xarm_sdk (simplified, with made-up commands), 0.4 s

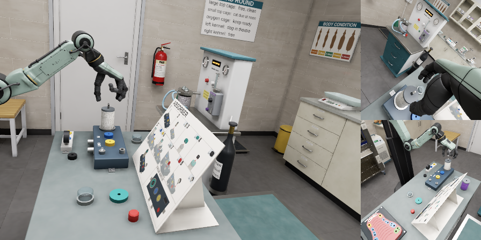R 462 439 199, 0 0 -100, 60 80 0, 72, tips 20 11 149, 31 101 150, 8 101 150, -13 48 79. Base. Camera 1038 -528 524, -23 92 -33, 95 29 15
arm.set_servo_cartesian([461.7, 438.9, 198.8, 179.9, 0.0, 143.4])
arm.set_gripper_position(528)
arm.move_thumb(19.7, 10.6, 148.8)
arm.move_index(31.1, 101.2, 150.2)
arm.move_middle(8.4, 101.5, 149.9)
arm.move_ring(-13.5, 48.3, 79.3)
base.move(0.0, 0.0, 0.0)

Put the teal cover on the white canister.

arm.set_servo_cartesian([501.5, 386.3, 180.8, 179.9, 0.0, 138.2])
arm.set_gripper_position(530)
arm.move_thumb(19.6, 11.1, 148.8)
arm.move_index(30.3, 101.2, 150.2)
arm.move_middle(8.4, 101.7, 149.9)
arm.move_ring(-13.5, 48.2, 78.7)
